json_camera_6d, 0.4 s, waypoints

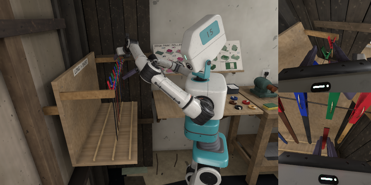R -114 -117 1369, -84 50 20, -1 -39 92, 17. L -144 -258 1313, -40 14 91, 88 -23 42, 64. Base. Camera 1658, -5 -92 -39
{"right": {"position": [-0.114, -0.117, 1.369], "rotation": [-0.542, -0.771, -0.334, -0.011, -0.391, 0.920], "gripper": 0.017}, "left": {"position": [-0.144, -0.258, 1.313], "rotation": [-0.264, -0.964, 0.035, 0.880, -0.226, 0.419], "gripper": 0.064}, "base": [0.000, 0.000, 0.000]}

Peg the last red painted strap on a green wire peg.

{"right": {"position": [-0.115, -0.126, 1.365], "rotation": [-0.543, -0.769, -0.338, -0.014, -0.394, 0.919], "gripper": 0.000}, "left": {"position": [-0.148, -0.258, 1.313], "rotation": [-0.265, -0.964, 0.035, 0.880, -0.226, 0.418], "gripper": 0.012}, "base": [0.000, 0.000, 0.000]}
